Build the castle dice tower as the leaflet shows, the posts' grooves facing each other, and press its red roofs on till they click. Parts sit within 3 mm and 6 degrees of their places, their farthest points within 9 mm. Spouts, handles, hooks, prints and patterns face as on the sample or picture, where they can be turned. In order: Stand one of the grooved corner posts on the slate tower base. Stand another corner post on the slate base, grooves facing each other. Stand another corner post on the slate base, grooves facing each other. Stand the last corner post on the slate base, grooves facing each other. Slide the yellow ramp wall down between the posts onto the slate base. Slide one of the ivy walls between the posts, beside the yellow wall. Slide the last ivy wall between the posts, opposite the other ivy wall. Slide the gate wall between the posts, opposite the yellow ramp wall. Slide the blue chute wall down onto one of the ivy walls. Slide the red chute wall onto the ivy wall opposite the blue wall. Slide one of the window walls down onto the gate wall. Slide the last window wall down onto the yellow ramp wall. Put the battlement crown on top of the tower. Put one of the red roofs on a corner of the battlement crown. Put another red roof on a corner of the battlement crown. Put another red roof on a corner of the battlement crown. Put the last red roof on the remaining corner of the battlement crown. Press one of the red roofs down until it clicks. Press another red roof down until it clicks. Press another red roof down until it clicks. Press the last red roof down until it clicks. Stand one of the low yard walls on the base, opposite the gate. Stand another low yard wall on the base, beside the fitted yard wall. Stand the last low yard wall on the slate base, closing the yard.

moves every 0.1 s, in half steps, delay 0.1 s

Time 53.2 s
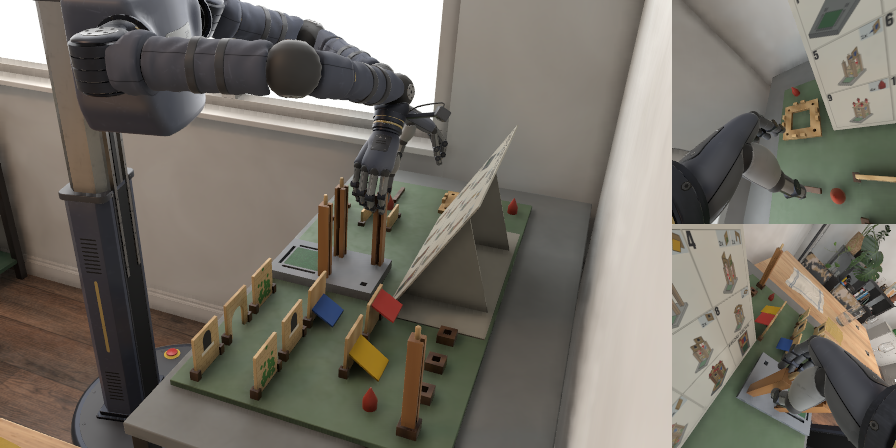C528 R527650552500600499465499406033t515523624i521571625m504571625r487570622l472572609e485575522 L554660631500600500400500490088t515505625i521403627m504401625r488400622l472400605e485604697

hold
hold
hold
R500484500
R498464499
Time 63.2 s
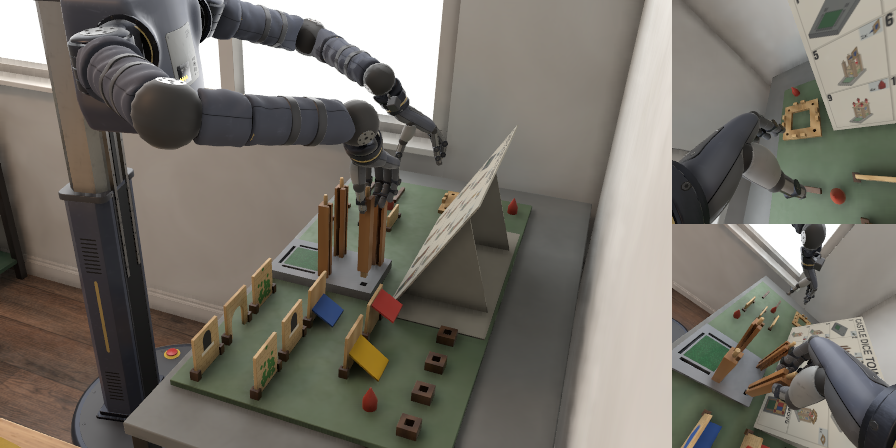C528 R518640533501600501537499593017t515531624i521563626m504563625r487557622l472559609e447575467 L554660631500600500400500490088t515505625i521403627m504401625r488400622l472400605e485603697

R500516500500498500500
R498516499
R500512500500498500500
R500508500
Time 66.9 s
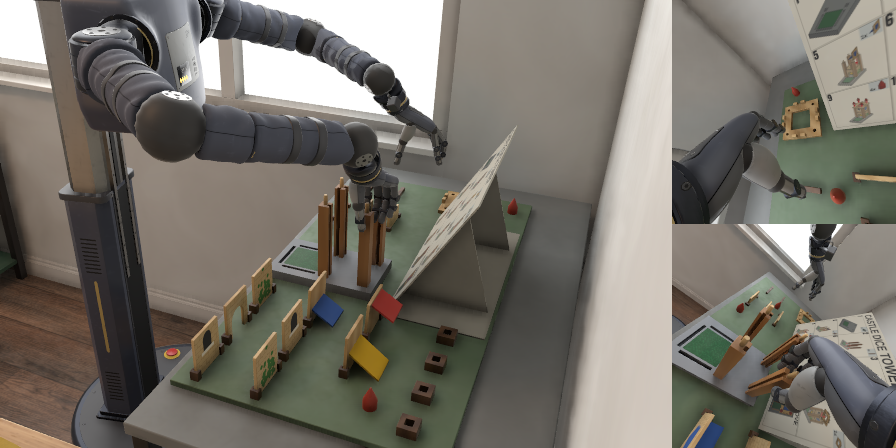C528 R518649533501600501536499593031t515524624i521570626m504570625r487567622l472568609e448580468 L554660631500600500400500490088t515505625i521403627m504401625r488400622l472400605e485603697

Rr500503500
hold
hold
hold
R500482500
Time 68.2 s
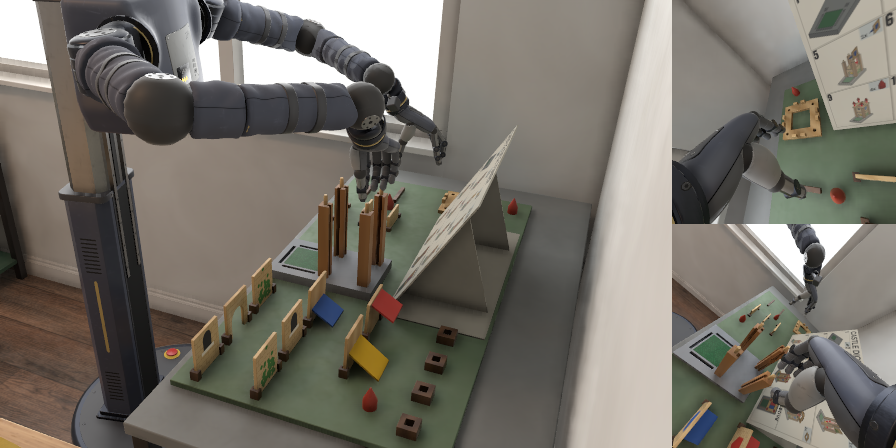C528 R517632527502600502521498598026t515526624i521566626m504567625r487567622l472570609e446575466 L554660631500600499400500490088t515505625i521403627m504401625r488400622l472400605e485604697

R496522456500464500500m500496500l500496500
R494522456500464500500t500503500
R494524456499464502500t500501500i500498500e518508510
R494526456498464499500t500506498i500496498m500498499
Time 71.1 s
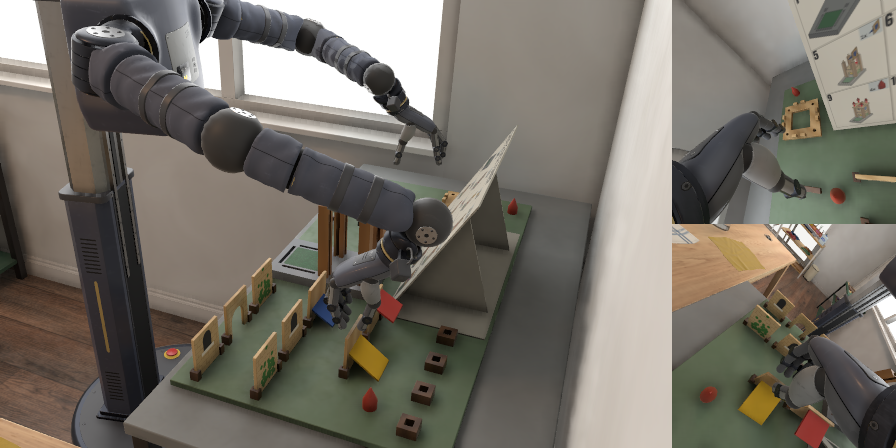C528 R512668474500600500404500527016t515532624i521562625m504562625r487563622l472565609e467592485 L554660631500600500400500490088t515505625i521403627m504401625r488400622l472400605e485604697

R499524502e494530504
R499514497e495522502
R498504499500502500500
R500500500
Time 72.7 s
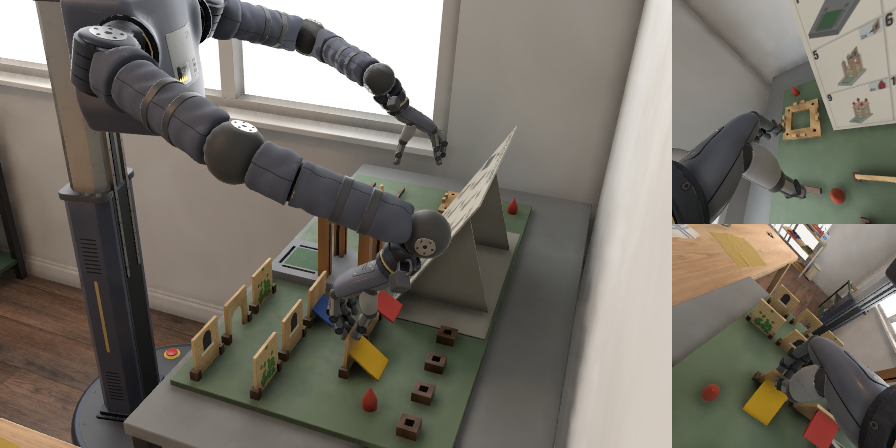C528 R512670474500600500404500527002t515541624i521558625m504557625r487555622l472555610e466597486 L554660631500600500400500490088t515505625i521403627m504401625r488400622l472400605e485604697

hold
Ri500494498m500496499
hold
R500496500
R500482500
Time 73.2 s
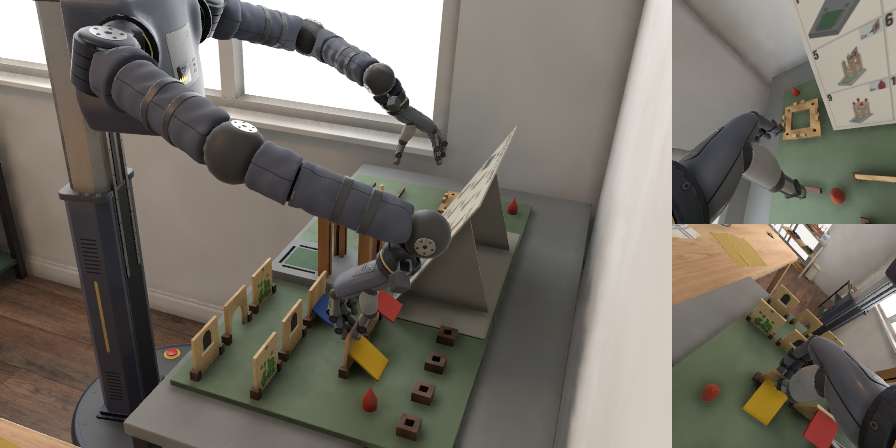C528 R512670474500600500404500527002t515541624i521558625m504556625r487554622l472555610e466597486 L554660631500600500400500490088t515505625i521403627m504401625r488400622l472400605e485604697

R500464500
R499442502500502500500
R500426506500508500500
R501424515500518500500t500512496i500493498r500499500
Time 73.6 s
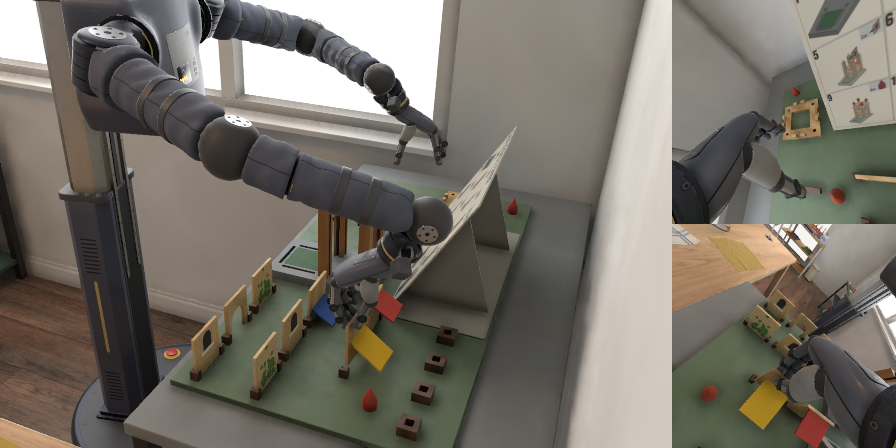C528 R512658475500600499404500530001t516541624i521559625m504556625r488553621l472555610e463591481 L554660631500600500400500490088t515505625i521403627m504401625r488400622l472400605e485604697

R504432525502528501500
R505450529502534501500
R505466529500538500500e487486487
R507474530500538500500e491488489
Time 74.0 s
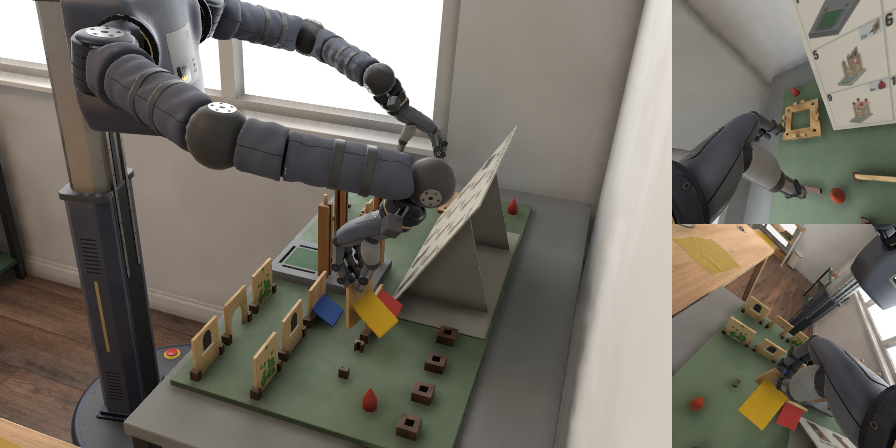C528 R513647480500600500413500549001t516541624i521559625m504556625r487553622l472555610e461587478 L554660631500600500400500490088t515505625i521403627m504401625r488400622l472400605e485603697

R507476530502538501500e487494489
R504478531502538501500e482498485
R504478531502538501500e482492483
R504480531502536501500e476496483
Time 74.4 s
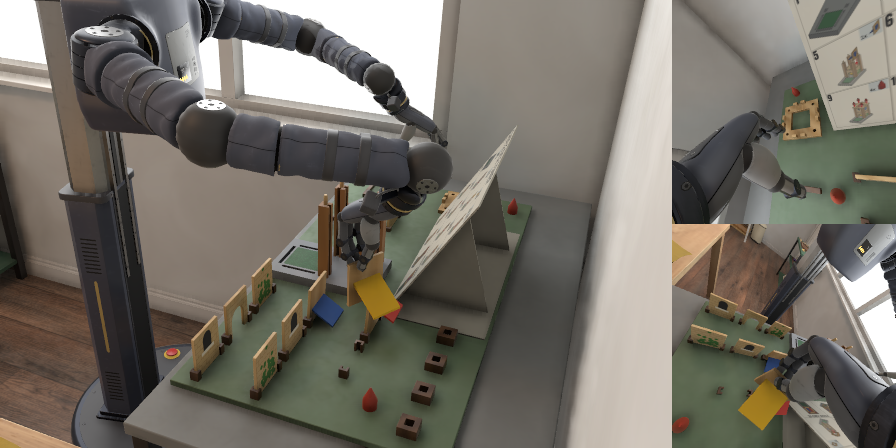C528 R514642488499600500433499575001t516541624i521559625m504556625r487553622l472555610e457585475 L554660631500600500400500490088t515505625i521403627m504401625r488400622l472400605e485604697

R505478529500536500500e474498483
R505478529500538500500e477494481
R504480531502538501500
R504478531502538501500
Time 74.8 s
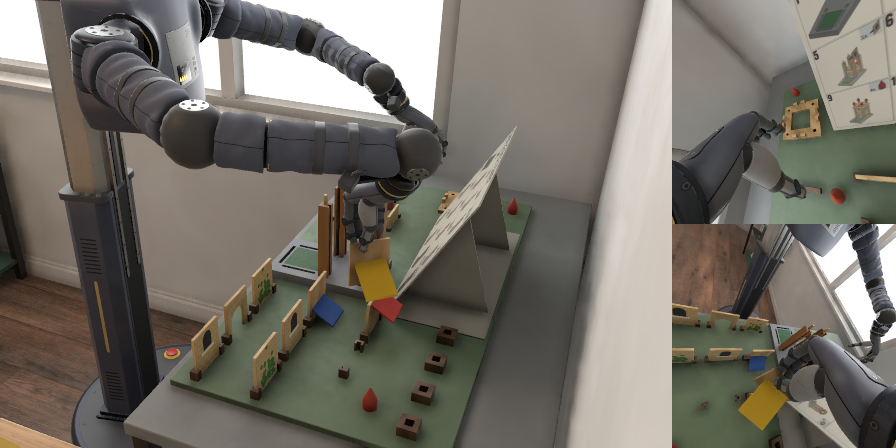C528 R515637495499600501457499590001t516541624i521559625m504556625r487553622l472555610e453584471 L554660631500600500400500490088t515505625i521403627m504401625r488400622l472400605e485604697

R507476530501538498500
R507478530501538498500
R504478531502538501500
R504478531502538501500
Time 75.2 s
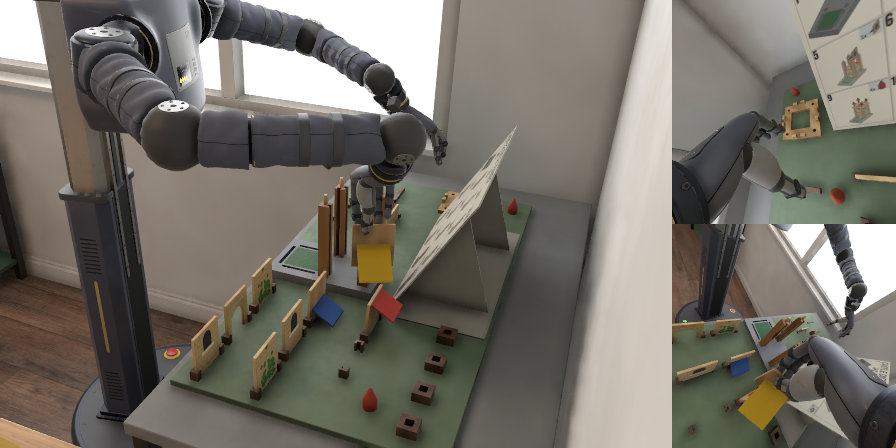C528 R516632501500600501486499599001t516541624i521559625m504556625r487553622l472555610e447583467 L554660631500600500400500490088t515505625i521403627m504401625r488400622l472400605e485604697

R504478531501536498500
R505478529501536498500e477484486
R505478529500538500500t499512496m500496498
R504478531502538501500
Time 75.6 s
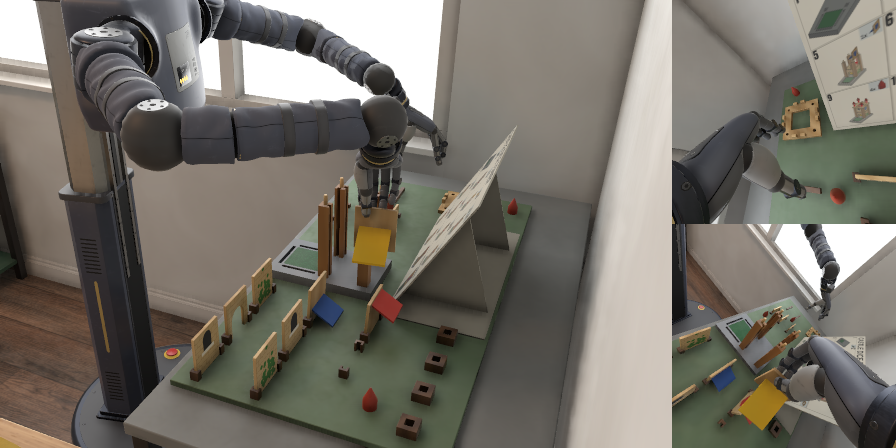C528 R518628507501600501510499599001t516541624i521559625m504556625r487553622l472555610e442581464 L554660631500600500400500490088t515505625i521403627m504401625r488400622l472400605e485604697

R504478531503538499500
R504478531501538498500
R505478529500538500500
R504478531502536501500
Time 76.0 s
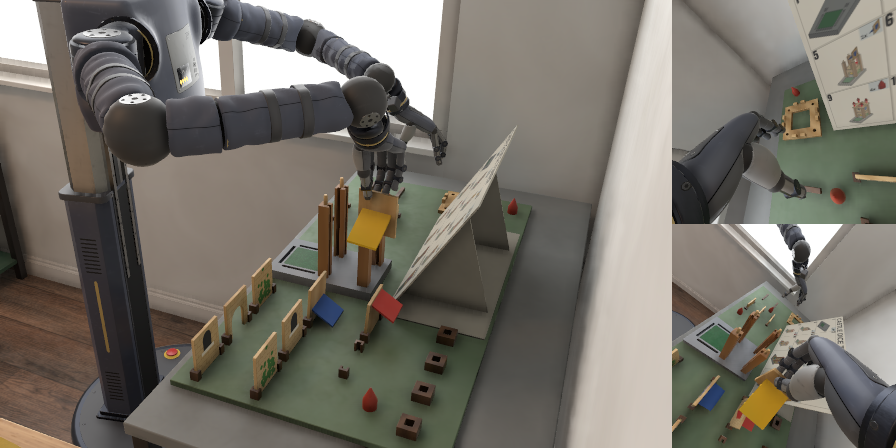C528 R518623514501600502539498592001t516541624i521559625m504556625r487553622l472555610e438579462 L554660631500600500400500490088t515505625i521403627m504401625r488400622l472400605e485604697

R506478532500538500500
R506480532500538500500
R504480531503538499500
R504482531501538498500
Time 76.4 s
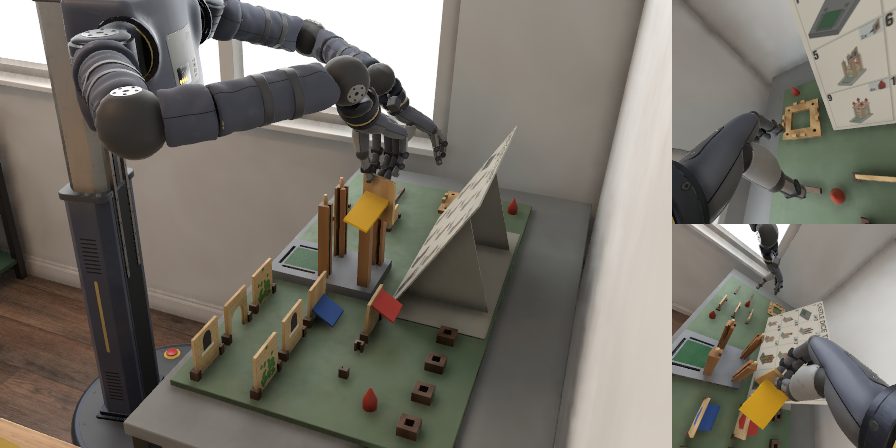C528 R520618522502600502566497575001t516541624i521559625m504556625r487553622l472555610e436576462 L554660631500600500400500490088t515505625i521403627m504401625r488400622l472400605e485604697

R504486531500538500500e509476505
R506490532502538501500
R506490532501538498500
R504494531500538500500
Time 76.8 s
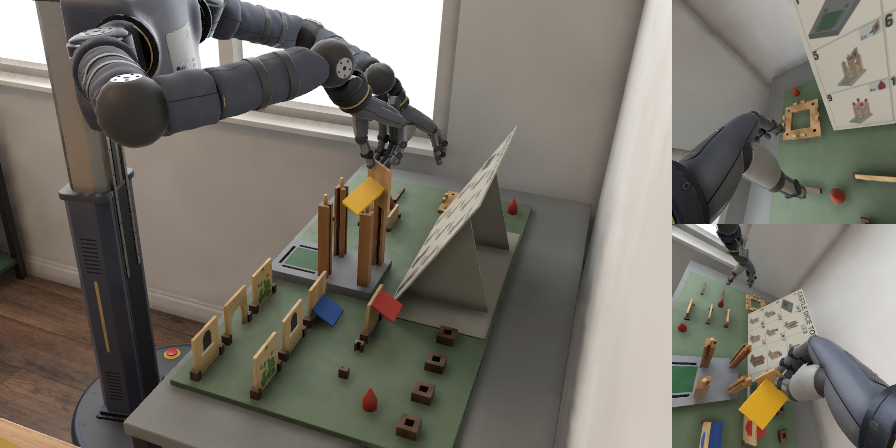C528 R521615528503600501583497556001t516541624i521559625m504556625r487553622l472555610e439572463 L554660631500600500400500490088t515505625i521403627m504401625r488400622l472400605e485604697

R504496531500538500500
R504496531500538500500
R504496531500538500500
R506498532500538500500
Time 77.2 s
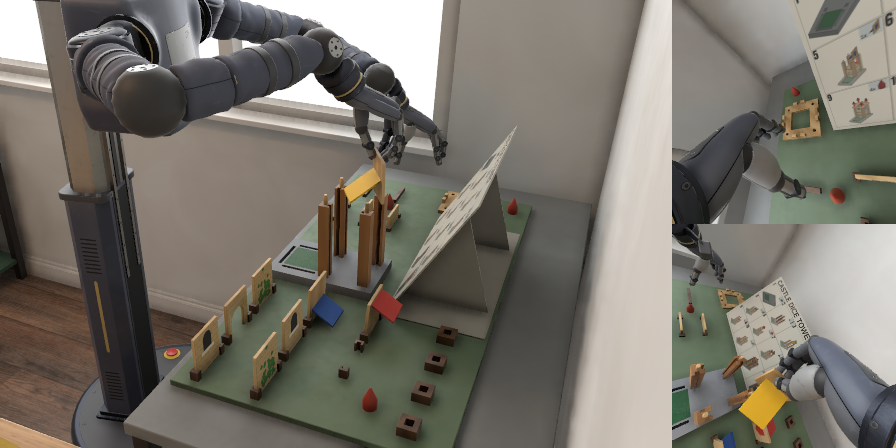C528 R522614536503600500596497526001t516541624i521559625m504556625r487553622l472555610e445569467 L554660631500600500400500490088t515505625i521403627m504401625r488400622l472400605e485604697

R506498532501538498500
R506498532501538498500
R504502531500536500500
R505512529500536500500e546488537
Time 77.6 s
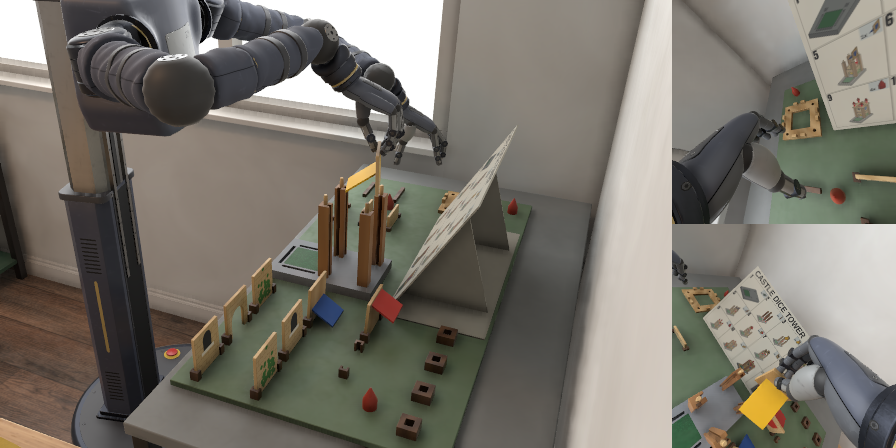C528 R523614542504600499600496501001t516541624i521559625m504556625r487553622l472555610e455567473 L554660631500600500400500490088t515505625i521403627m504401625r488400622l472400605e485604697

R505524527500532500500
R503528516500520500500
R501530504
R498518499i499492497m501495497r500499500
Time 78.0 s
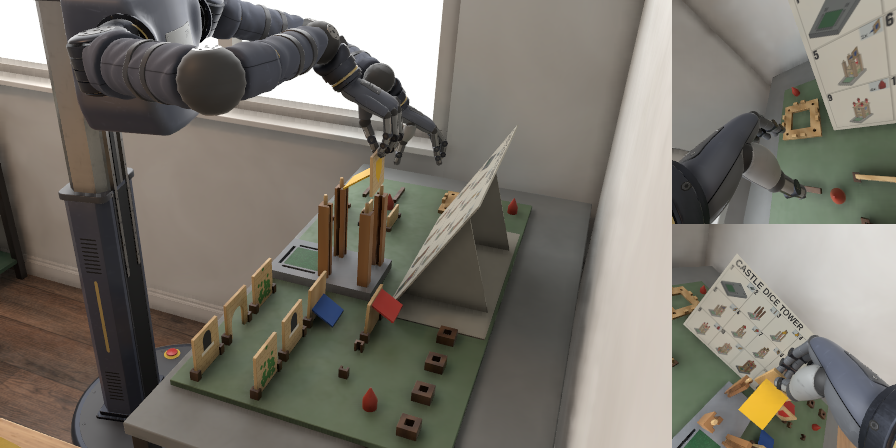C528 R524620546504600498598496482001t516541624i521559625m504556625r487553622l472555610e461568479 L554660631500600499400500490088t515505625i521403627m504401625r488400622l472400605e485603697

hold
hold
hold
R500500500
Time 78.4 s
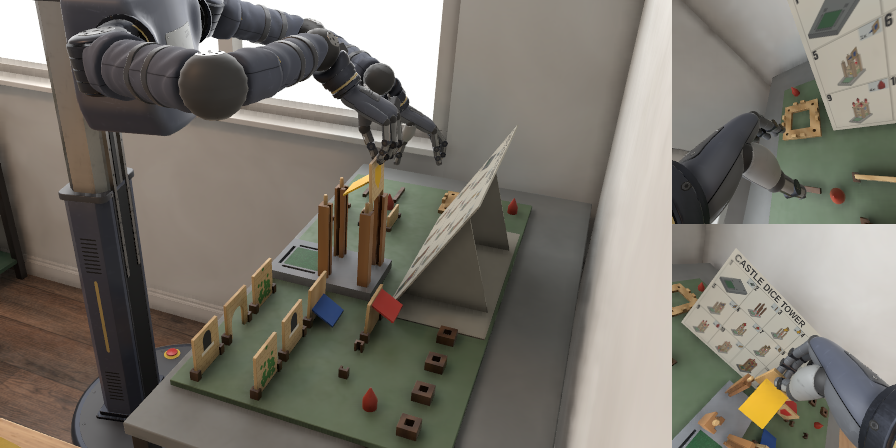C528 R524621546504600499598496482001t516541624i521558625m505556625r487553622l472555610e461569478 L554660631500600500400500490088t515505625i521403627m504401625r488400622l472400605e485603697

hold
hold
hold
hold
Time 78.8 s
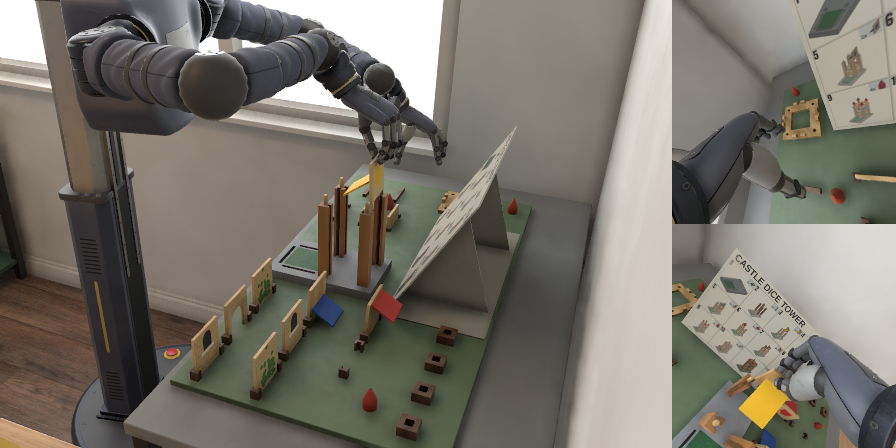C528 R524621546504600499598496482001t516541624i521558625m505556625r487553622l472555610e461569478 L554660631500600500400500490088t515505625i521403627m504401625r488400622l472400605e485603697

R502506501501500504500t499512495m500496498
R503514499502500507500
R503516499502500507500
R503514499
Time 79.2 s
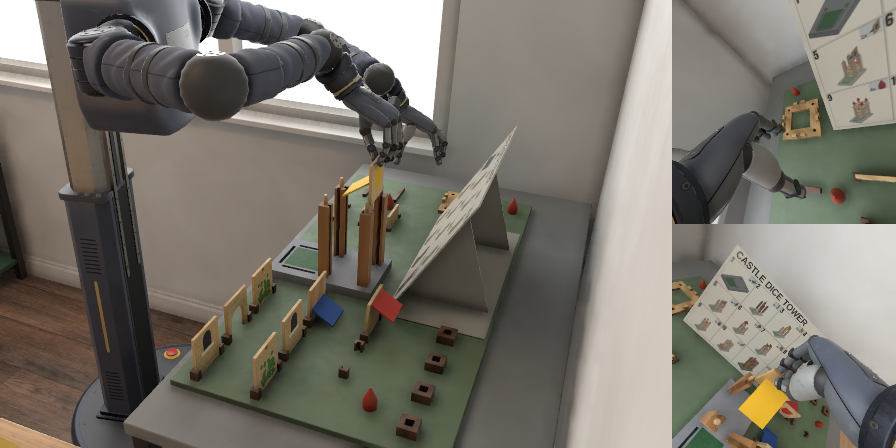C528 R524623546501600499598499482001t515541624i521558625m505556625r487553622l472555610e462570479 L554660631500600500400500490088t515505625i521403627m504401625r488400622l472400605e485603697

R500510500
hold
R500502500
R500504500
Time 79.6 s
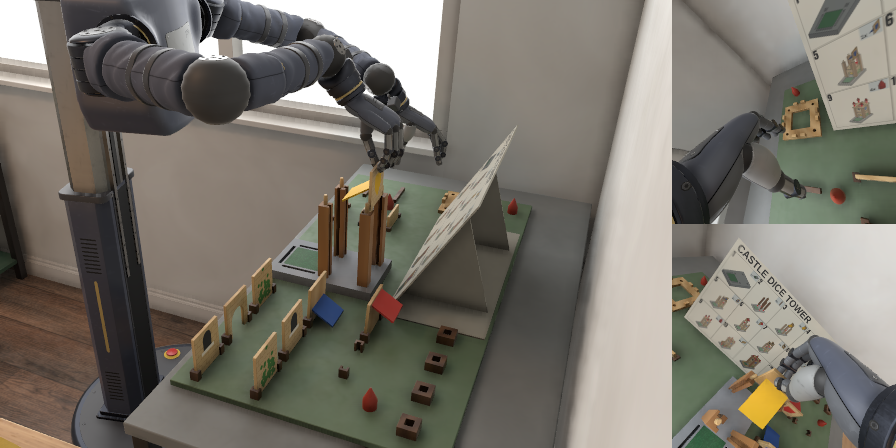C528 R524625546500600500598500482001t515541624i521558625m505556625r487553622l472555610e462570479 L554660631500600500400500490088t515505625i521403627m504401625r488400622l472400605e485603697

R500506500
R500504500
R500504500
hold
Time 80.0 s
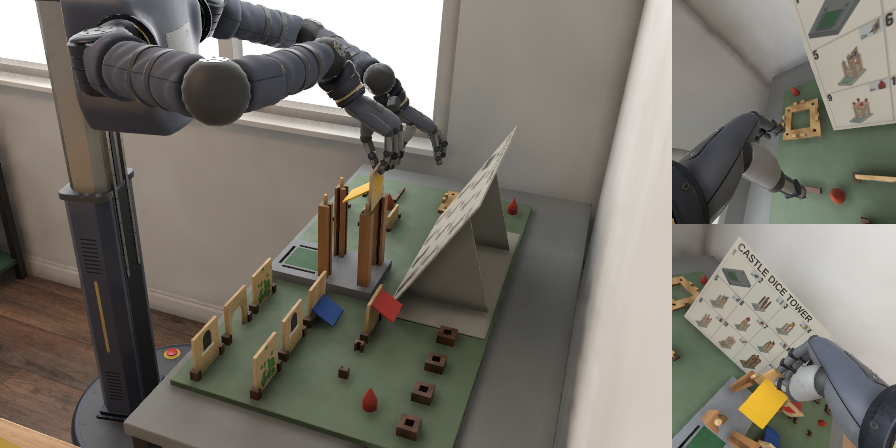C528 R524626546500600500598500482001t515541624i521558625m505556625r487553622l472555610e462571479 L554660631500600500400500490088t515505625i521403627m504401625r488400622l472400605e485603697

R497502501
hold
R500500500
hold
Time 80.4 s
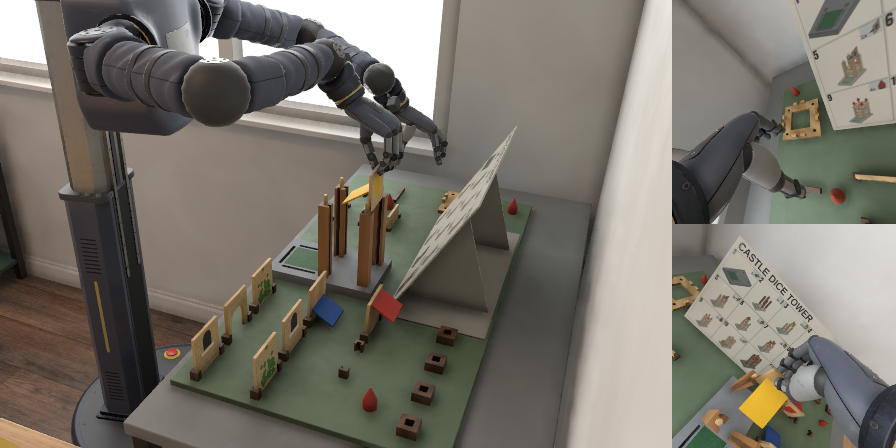C528 R524626546500600500598500482001t515541624i521558625m505556625r487553622l472555610e462571479 L554660631500600500400500490088t515505625i521403627m504401625r488400622l472400605e485603697

hold
R500516500
R500532500
R498546499e503514503
R500552500
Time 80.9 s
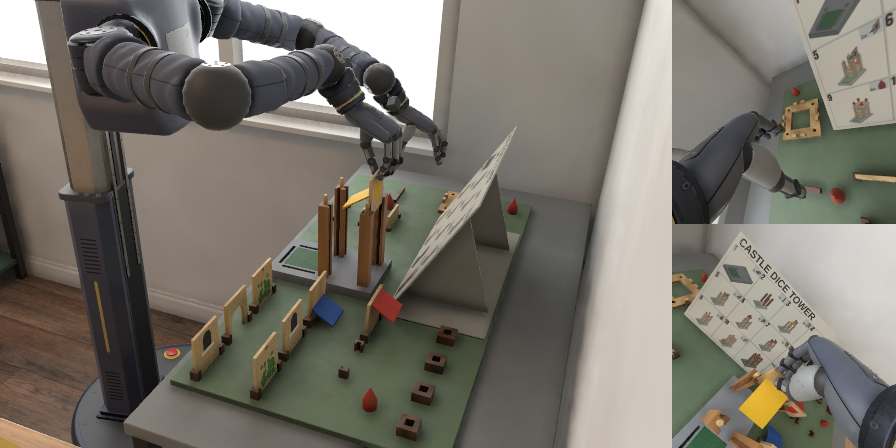C528 R524631546500600500598500482001t515541624i521558625m505556625r487553622l472555610e462574479 L554660631500600500400500490088t515505625i521403627m504401625r488400622l472400605e485604697

R500554500
R500556500498502499500
R500556500
R500556500
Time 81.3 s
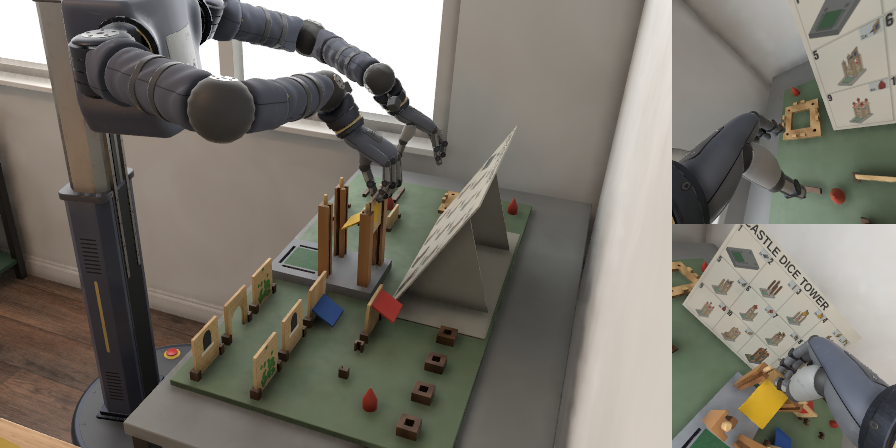C528 R524644546499600499598500481001t515541624i521558625m505556625r487553622l472555610e464580480 L554660631500600500400500490088t515505625i521403627m504401625r488400622l472400605e485604697

R498556499
R498556499e504526508
R499554502e507520511
R499550502e505524510
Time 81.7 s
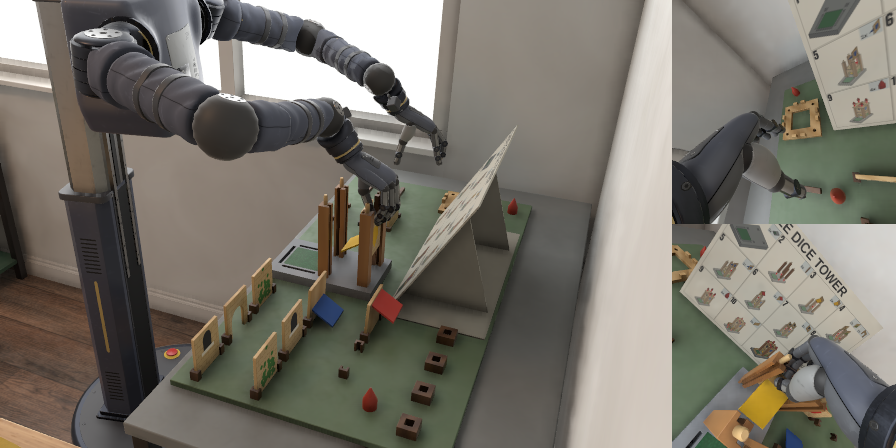C528 R524658546500600499598500481001t515541624i521558625m505556625r487553622l472555610e465586482 L554660631500600500400500490088t515505625i521403627m504401625r488400622l472400605e485603697

R500538500
R500524500t499509497i500494498m500497499
R500512500t500503499i500498500m500499500r500499500
Rt500499500i500501500m500501500r500501500l500501500
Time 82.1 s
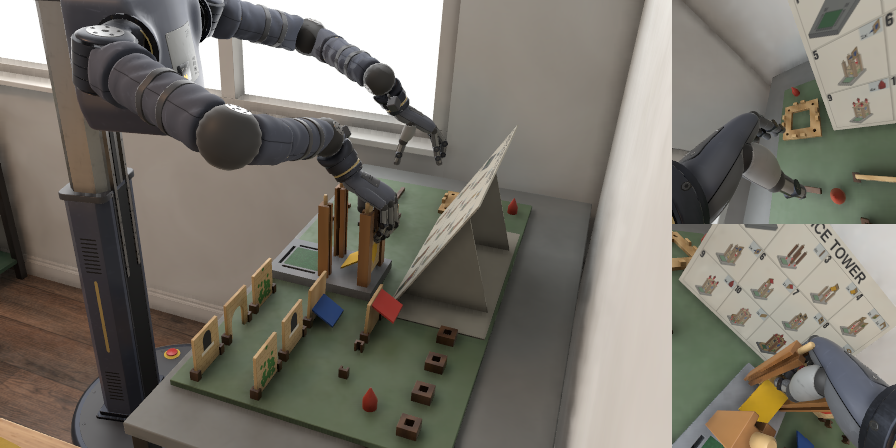C528 R524664546500600499598500481002t515540624i521558625m505556625r487553622l472555610e465590483 L554660631500600500400500490088t515505625i521403627m504401625r488400622l472400605e485603697

R498502499499500502500t500498500i500502500m500502500r500503500l500503500
Rt500497500i500504500m500504500r500504500l500504500
Rt500496500i500504500m500505500r500505500l500505500
R499500502t500495500i500502500m500503500r500505500l500505500
